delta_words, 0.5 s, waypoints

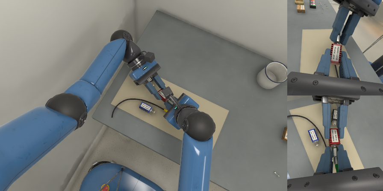R 97 754 220, -19 83 52, 64 -30 71, 17. L 65 771 259, 61 42 -68, -74 0 -67, 24. Base. Camera 871, 0 95 31, 100 0 0

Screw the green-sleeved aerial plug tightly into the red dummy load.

R right 6 down 2 away 5 tipnear 37 cw 20 tipleft 41 close 17 L right 1 near 1 cw 1 close 24 B500500500
